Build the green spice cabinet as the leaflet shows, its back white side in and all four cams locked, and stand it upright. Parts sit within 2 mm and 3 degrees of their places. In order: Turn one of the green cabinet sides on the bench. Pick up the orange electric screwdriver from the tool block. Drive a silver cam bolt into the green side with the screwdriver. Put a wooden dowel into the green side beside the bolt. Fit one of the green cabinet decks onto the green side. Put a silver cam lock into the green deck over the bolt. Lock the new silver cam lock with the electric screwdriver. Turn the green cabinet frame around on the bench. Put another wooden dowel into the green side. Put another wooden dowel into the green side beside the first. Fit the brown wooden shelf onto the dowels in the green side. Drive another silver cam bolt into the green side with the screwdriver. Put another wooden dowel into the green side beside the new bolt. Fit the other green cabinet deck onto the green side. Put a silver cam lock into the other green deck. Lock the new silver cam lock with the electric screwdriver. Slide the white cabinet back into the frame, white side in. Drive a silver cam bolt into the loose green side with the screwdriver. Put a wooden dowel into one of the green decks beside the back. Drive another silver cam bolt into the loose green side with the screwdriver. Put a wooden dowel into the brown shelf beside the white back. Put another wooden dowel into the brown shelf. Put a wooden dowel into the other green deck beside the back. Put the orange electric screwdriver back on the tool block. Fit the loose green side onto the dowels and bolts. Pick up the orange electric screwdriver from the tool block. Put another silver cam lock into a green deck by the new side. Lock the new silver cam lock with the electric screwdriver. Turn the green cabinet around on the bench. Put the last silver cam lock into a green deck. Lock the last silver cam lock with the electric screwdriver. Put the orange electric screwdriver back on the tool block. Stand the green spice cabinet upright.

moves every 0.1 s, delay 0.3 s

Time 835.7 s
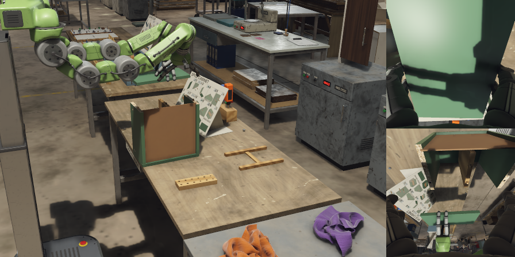C523 R478643756483591538409500459126t519401629i518599631m482599631r482401631e424617704 L459661824500600501458499591126t519585638i518414638m482414638r482587638e390617796

B489443500
B490447500
B491451500
B491454500
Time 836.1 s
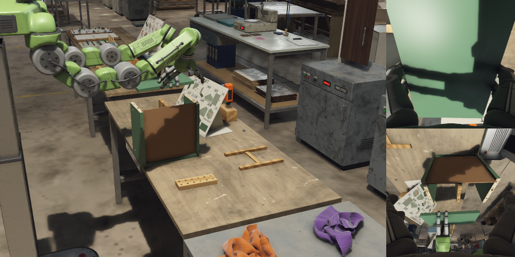C523 R483643729483591538409499459126t519401629i518599631m482599631r482401631e429617677 L464661797500600501459499591126t519585638i518414638m482414638r482587638e395617768

B492458499
B493463499
B494468500
B495473500
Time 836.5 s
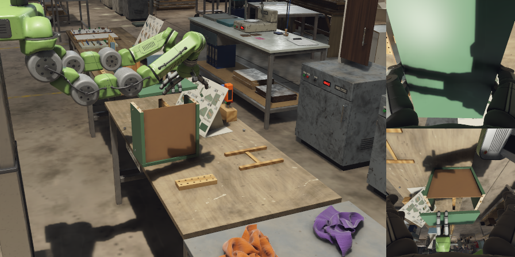C523 R487643707483591538409500459126t519401629i518599631m482599631r482401631e433617654 L468661775500600501459499591126t519585638i518414638m482414638r482587638e399617746

B496478500
B497483500
B498489500
B499494500
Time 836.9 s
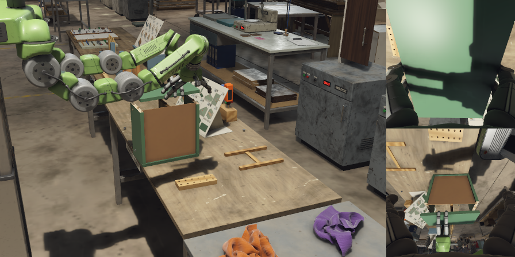C523 R489643693483591538409500460126t519401629i518599631m482599631r482401631e436617640 L471661761500600501459499591126t519585638i518414638m482414638r482587638e402617731

hold
hold
hold
hold
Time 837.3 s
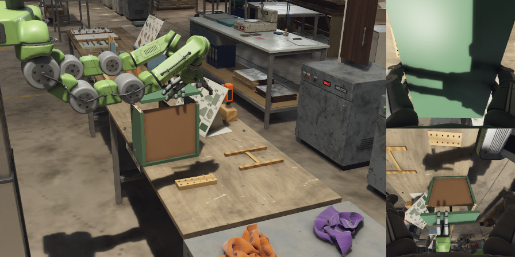C523 R490643689483591538409500460126t519401629i518599631m482599631r482401631e437617634 L472661757500600501459499591126t519585638i518414638m482414638r482587638e403617726

hold
hold
hold
hold
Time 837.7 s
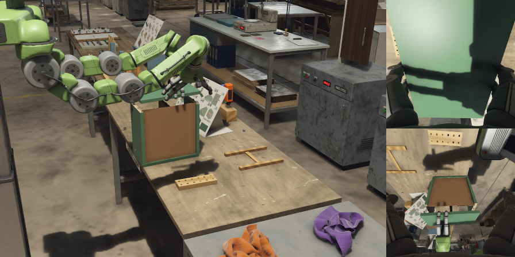C523 R490643690483591538409499460126t519401629i518599631m482599631r482401631e437617634 L471661758500600500459500591126t519585638i518414638m482414638r482587638e403617726

hold
hold
hold
hold
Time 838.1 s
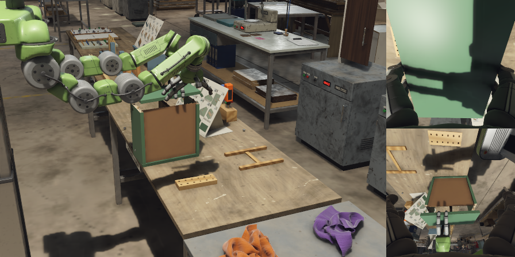C523 R490643689483591538409499460126t519401629i518599631m482599631r482401631e437617634 L472661758500600500459499591126t519585638i518414638m482414638r482587638e403617726

R496498498
hold
hold
hold
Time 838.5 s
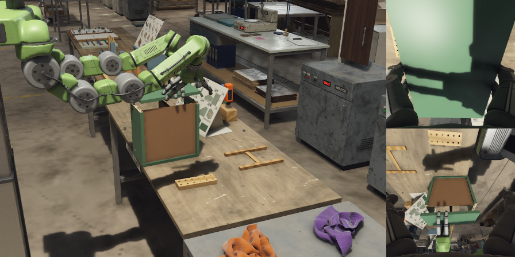C523 R490643689483591538409500460126t519401629i518599631m482599631r482401631e437617634 L472661758500600500459500591126t519585638i518414638m482414638r482587638e403617726

R498499500 L496497500
R498499502 L495497501
R497498502501500499500 L496497500499500500500
hold
R498499498500500500500
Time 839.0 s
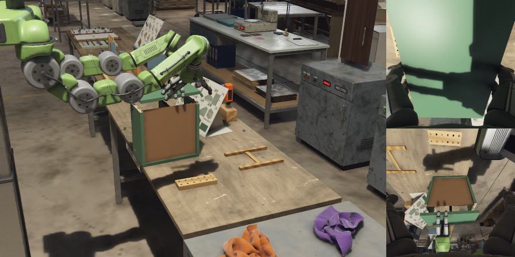C523 R490643690483591538409499460126t519401629i518599631m482599631r482401631e436617634 L471661758500600500459500591126t519585638i518414638m482414638r482587638e403617726

R498499497
hold
hold
hold
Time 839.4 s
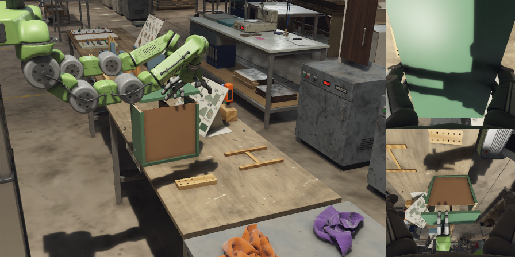C523 R489643691483591539409500460126t519401629i518599631m482599631r482401631e436617635 L471661758500600500459500591126t519585638i518414638m482414638r482587638e402618726

L497497499
hold
L497497498
hold
hold
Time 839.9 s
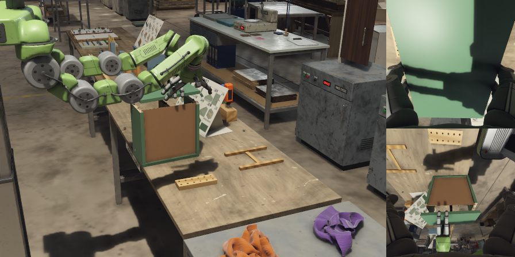C523 R490643690483591539409500460126t519401629i518599631m482599631r482401631e436617635 L471661758500600500459500591126t519585638i518414638m482414638r482587638e402618726

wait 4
L497501499500501501500
L497506499
L497508499499501501500
L497508499
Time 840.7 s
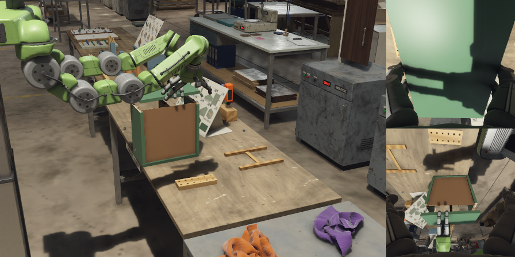C523 R489643690483591538409500460126t519401629i518599631m482599631r482401631e436617635 L471661758500600500459500591126t519585638i518414638m482414638r482587638e402618726

hold
L497499498500500501500
hold
hold
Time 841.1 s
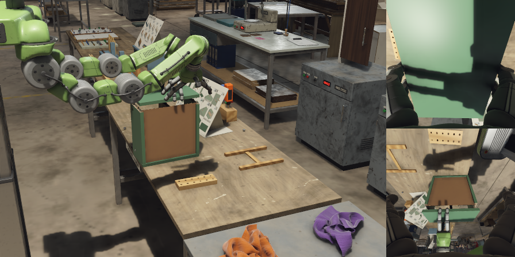C523 R490643690483591538409500460126t519401629i518599631m482599631r482401631e436617635 L470666759499600499460501592126t519586638i518414638m482414638r482587638e402620726

hold
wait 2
L498499499
L498500499
L498500498
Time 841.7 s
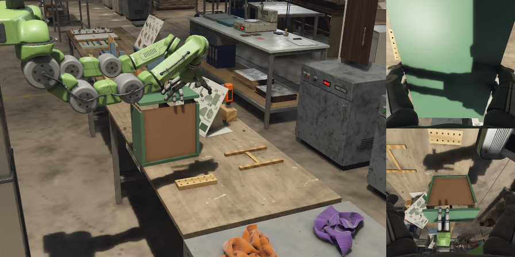C523 R489643690483591538409500460126t519401629i518599631m482599631r482401631e436617635 L470666758499600499460500592126t519586638i518414638m482414638r482587638e402620726

L498499498
L498501498
L498502498
hold
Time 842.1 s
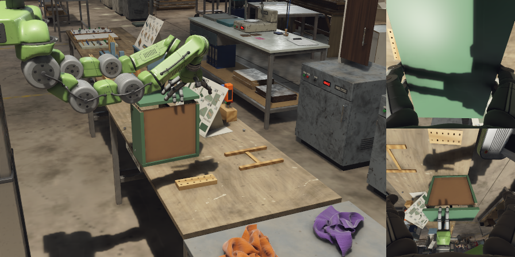C523 R490643691483591538409500460126t519401629i518599631m482599631r482401631e436617635 L470667759499600499460500592126t519586638i518414638m482414638r482587638e402620726

hold
hold
L498500499
L498502499
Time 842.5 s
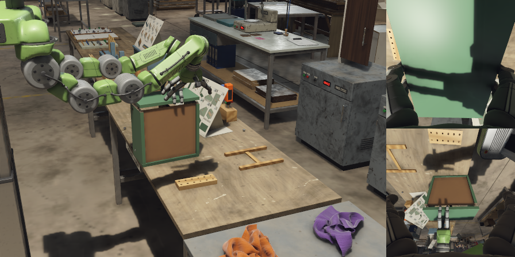C523 R489643690483591539409500460126t519401629i518599631m482599631r482401631e436617635 L470668758499600499460500592126t519586638i518414638m482414638r482587638e402621726

L498502499
L498501499
L498500499
L498499499
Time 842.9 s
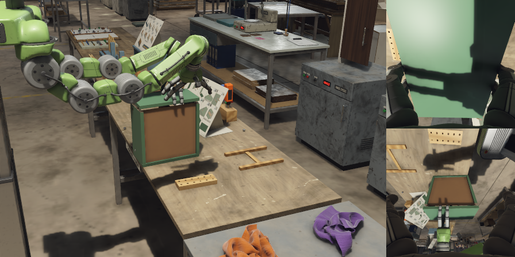C523 R489643690483591539409500460126t519401629i518599631m482599631r482401631e436617635 L470670759499600499460500592126t519586638i518414638m482414638r482587638e402621726

hold
hold
hold
hold
hold
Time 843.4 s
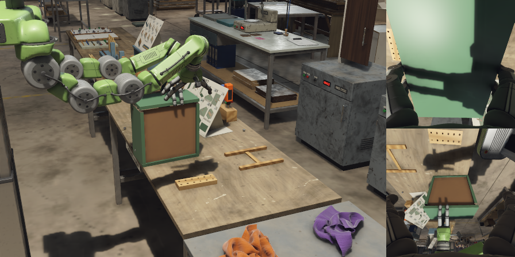C523 R489643690483591539409500460126t519401629i518599631m482599631r482401631e436617635 L470671759499600499460500592126t519586638i518414638m482414638r482587638e402622726

L498499499
L498501499
L498502499t500466510m500547511
L498502499
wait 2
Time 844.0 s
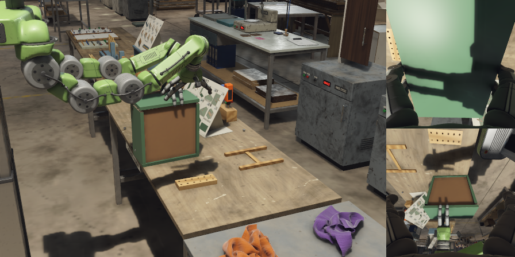C523 R489643690483591539409500460126t519401629i518599631m482599631r482401631e436617635 L470671759499600499460500592126t519586638i518414638m482414638r482587638e402622726

hold
L498501499
L498503499
L498505499
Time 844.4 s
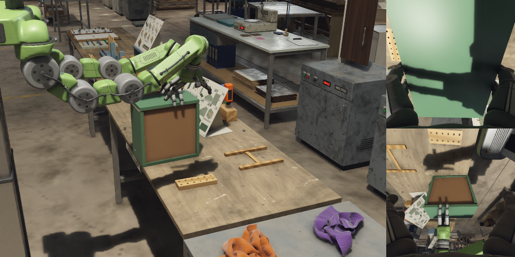C523 R489643690483591539409500460126t519401629i518599631m482599631r482401631e436617635 L470672759499600499460500592126t519586638i518414638m482414638r482587638e402623726

L498506499
hold
hold
hold
L498507499
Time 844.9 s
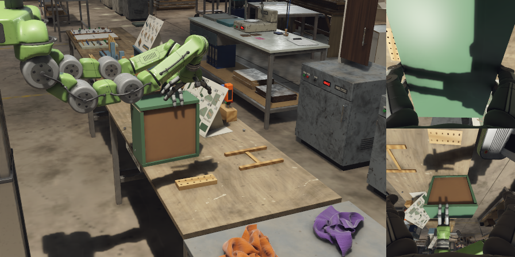C523 R489642690483591539409500460126t519401629i518599631m482599631r482401631e437617635 L470672759499600500460500592126t519586638i518414638m482414638r482587638e402623726

L498508499
L497509499
hold
L498509499
hold
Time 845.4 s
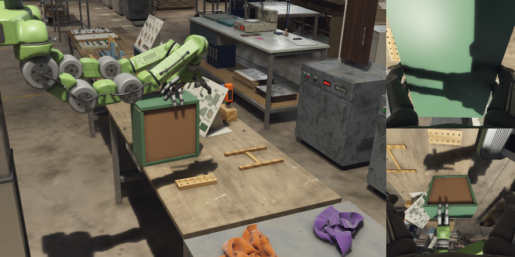C523 R489642690483591539409500460126t519401629i518599631m482599631r482401631e437617635 L470672759499600500460500592126t519586638i518414638m482414638r482587638e402623726

hold
L497508499
Lt500475509i500545512m500535511r500465511
Lt500492504i500515507m500511506r500489506
Lt500501500i500499500m500499500r500501500
Lt500501499i500499499m500499499r500501499
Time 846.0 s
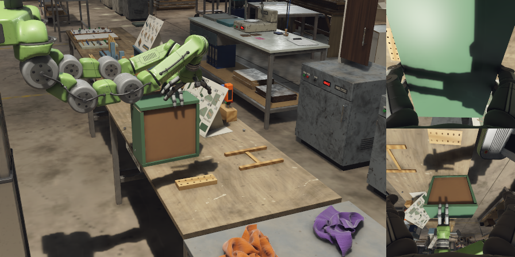C523 R489642690483591539409500460126t519401629i518599631m482599631r482401631e437617635 L470672759499600500460500592126t519586638i518414638m482414638r482587638e402623726

Lt500501499i500499499m500499499
L498505499t500501499i500500499m500499499r500501500
Lt500506495i500496498m500495498r500505498
Lt500509492i500492495m500490494r500510495
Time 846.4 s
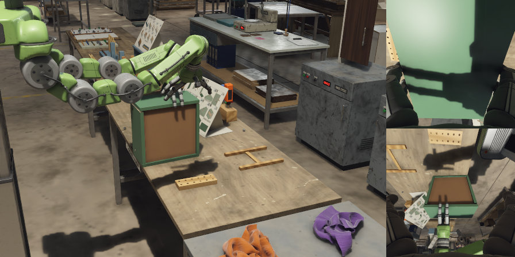C523 R489643690483591539409500460126t519401629i518599631m482599631r482401631e437617635 L470673759499600499460500592126t519589636i518410636m482411636r482591635e402623726

Lt500507495i500491495m500489494r500509494
Lt500503499i500496498m500495497r500505497
L497498498t499500501i500499500m500501501r500499501
L498493498i500502501m500505503r500496503
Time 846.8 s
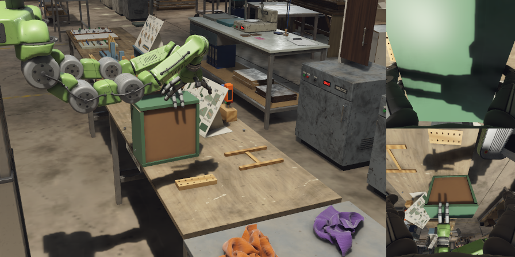C523 R489643690483591539409500460126t519401629i518599631m482599631r482401631e436617635 L470674759498600499460500592126t519596630i518404633m482403632r482599631e402624726

L498486499i500502501m500503502
L498476499t500499500r500497501
L498470499
L498473499
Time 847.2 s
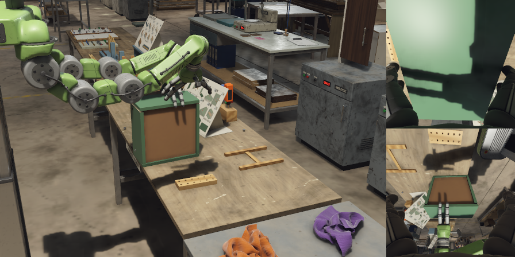C523 R489643690483591539409500460126t519401629i518599631m482599631r482401631e436617635 L470673758499600499460500592126t518597631i518402632m482402632r482599631e402623726

L498483499
L498491499
hold
hold
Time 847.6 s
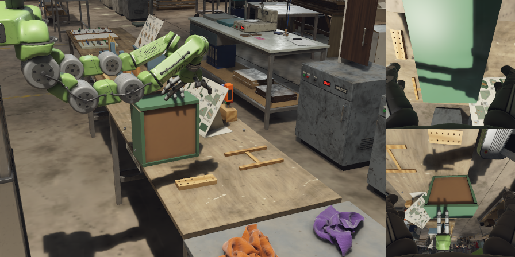C523 R489643690483591539409500460126t519401629i518599631m482599631r482401631e436617635 L470662759499600499460500592126t518596631i518403632m482403632r482596633e403618726

hold
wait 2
B500499505
B501496514
B501493524
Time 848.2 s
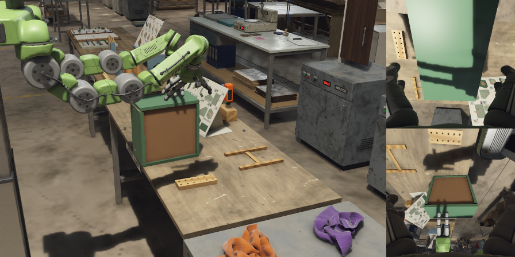C523 R489643690483591539409500460126t519401629i518599631m482599631r482401631e436617635 L470661759498600499460500592126t518596631i518403632m482403632r482596633e403616727

B502490533
B502488542
B502486550
B503484557
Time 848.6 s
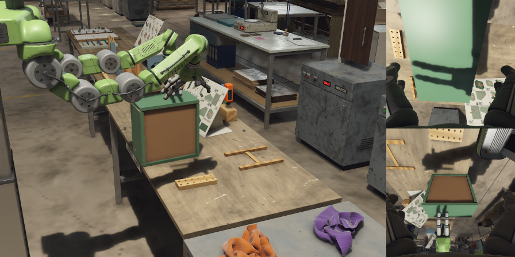C523 R488643695482591538410500456126t519401629i518599631m482599631r482401631e437617637 L466661763498600499457500590126t518596631i518403632m482403632r482596633e400616728

B504482564
B504480569
B504479574
B504478577
